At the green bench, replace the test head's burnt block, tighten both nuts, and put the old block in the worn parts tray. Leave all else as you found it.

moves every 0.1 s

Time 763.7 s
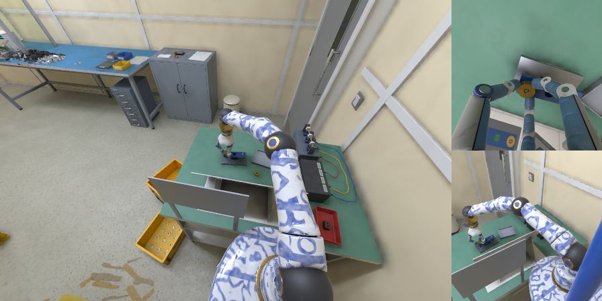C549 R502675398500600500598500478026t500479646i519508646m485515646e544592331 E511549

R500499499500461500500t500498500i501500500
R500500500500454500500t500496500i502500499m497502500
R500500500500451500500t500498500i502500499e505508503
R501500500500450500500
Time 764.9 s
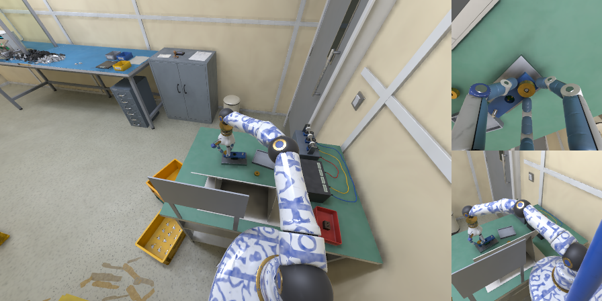C549 R503675398500600501471499596037t500473646i523513647m477514646e548598333 E511549

R500500500500480500500
R500499500500489500500
hold
hold
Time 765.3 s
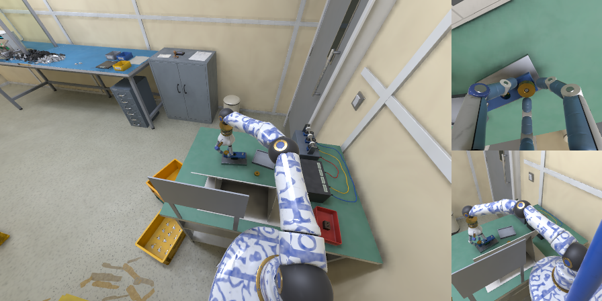C549 R503675398500600500452500588038t500473646i523513647m477514646e549599333 E511549

hold
R500500499t500504500i496497500m504497500
R501500499
Rt500504500i496497500
Rt500504500i495497500m504498500
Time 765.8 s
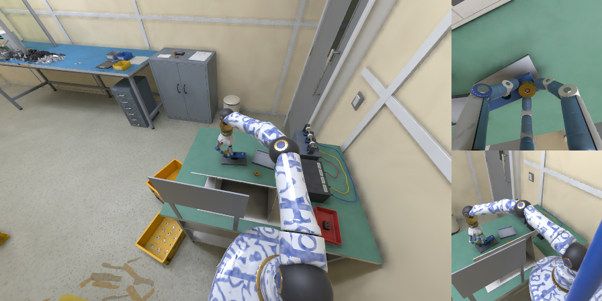C549 R503675398500600500453499588030t500477646i520511647m480511646e549599333 E511549

Rt500504500i499500500m504498500
Rt500504500m504498500
R500500499500502500500t500504500m500500499
R500500499500506500500t500507497i487493494m511494495
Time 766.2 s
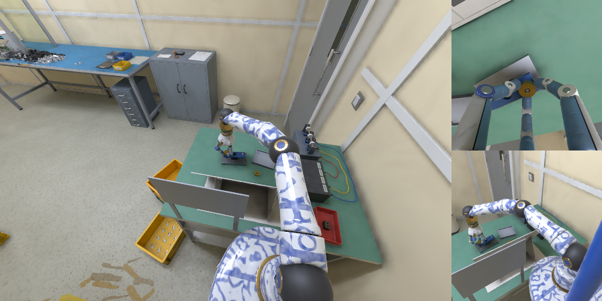C549 R503675398500600500454499589026t500480647i520511647m482511647e549599333 E511549

R500500500500513500500t500513493i478487488m519488489
R500500500500519500500t500514492i477487486m522487487
R500499499500522500500i477489487m520487488
R500499499500522500500t500517492i473490485m521485486
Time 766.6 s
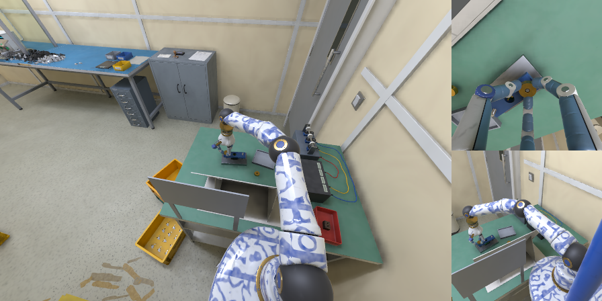C549 R503675398500600500477500597023t500482645i520507646m485512646e549598333 E511549

R500499500500517500500t500518490i469490482m522482484
R500499500500512500500t500521489i466489480m523479482
Ri467490480m522478482
Ri468492481m522477482
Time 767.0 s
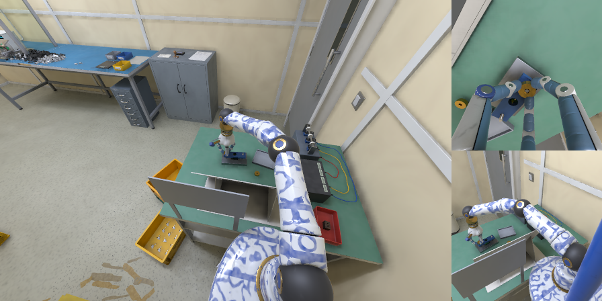C549 R503675398500600500495500600022t500482645i518506646m486514646e548597332 E511549

R501499499m522476481
hold
R501499499500502500500i468493481m521475481
R501499500500507500500
R501499500500512500500i467494481m521474481e501501500
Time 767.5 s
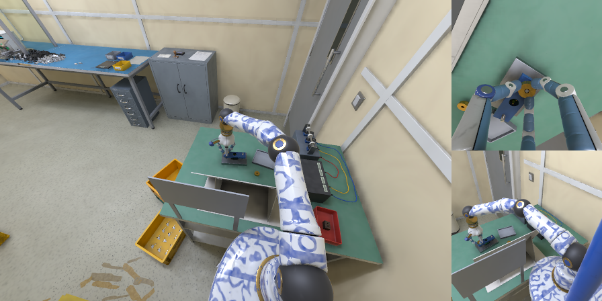C549 R503675398500600501502499600022t500482646i518506646m486514646e548597332 E511549

R501499499500515499500
R501499499500514499500m520472481
R501499499500509500500
Rt501521488i468496481m519470480
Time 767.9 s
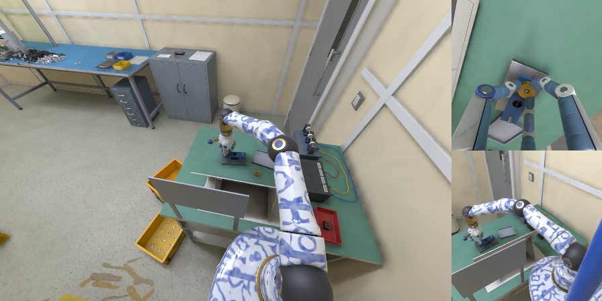C549 R503675398500600501518499598022t500482646i517506646m486514646e548597332 E511549

hold
hold
R502499499500507500500t501521488i468496482m519469480
R502499499500514500500
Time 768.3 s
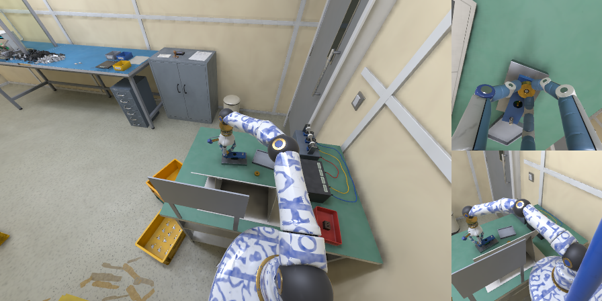C549 R503675398500600501524499597022t500481646i516508646m486513646e548596332 E511549

R502499499500516500500
R502499499500515500500t501522488i469496483m518468480
R502499498500510499500
hold
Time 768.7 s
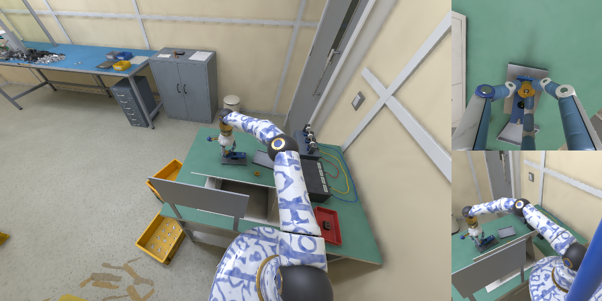C549 R502675398501600501539499592022t500481646i516508646m486514646e547595332 E511549

Rt501522488i469497483m517467479
hold
Rt501517491i476494488m516474485
Rt500506498i492499497m506493497
Rt500499500i501500500m499500500
Rt500499500i500501500m498500500
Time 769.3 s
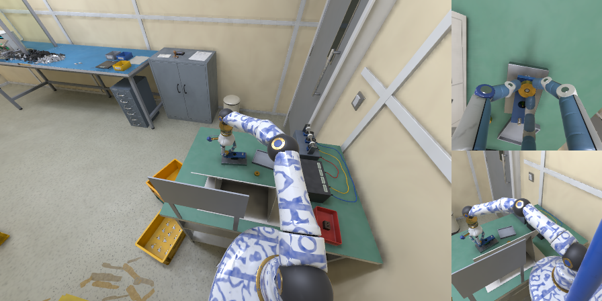C549 R503675397501600501539499592026t500480646i519508647m486516646e547595332 E511549

Rt500498500i500501500m497499500
R501500500t500498500i500501499m497500500
Rt500494500i503504499m494501500
Rt500488500i509508499m489503500
